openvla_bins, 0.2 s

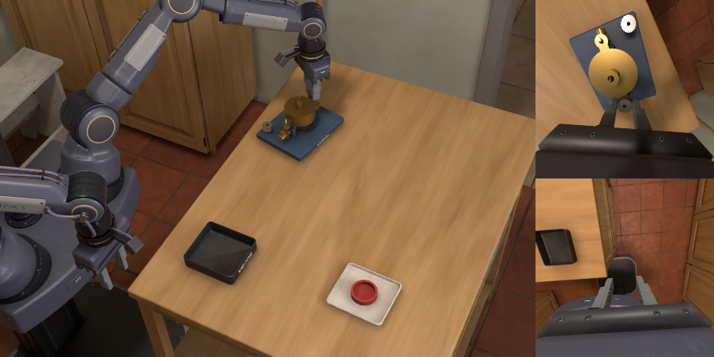R -293 180 1440, 6 67 74, -46 68 -57, 40. L 116 -226 1960, 6 67 74, -42 -66 63, 26. Base. Camera 1408, -6 -67 -74

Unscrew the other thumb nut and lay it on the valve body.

128 128 128 128 128 128 93 128 128 128 123 68 62 0 128 128 128
